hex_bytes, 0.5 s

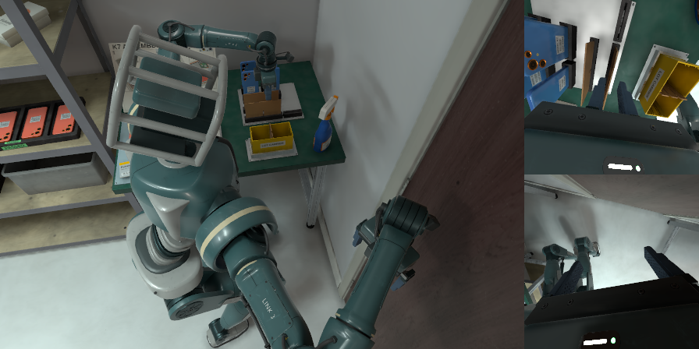R 229 746 290, 0 100 0, 54 0 -84, 110. L -5 876 992, 1 100 0, 15 0 -99, 22. Base. Camera 1739, -2 81 58, 100 3 0

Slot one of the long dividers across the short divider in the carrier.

8008008008008008000008017F6A0B8007F9800FEF800800800
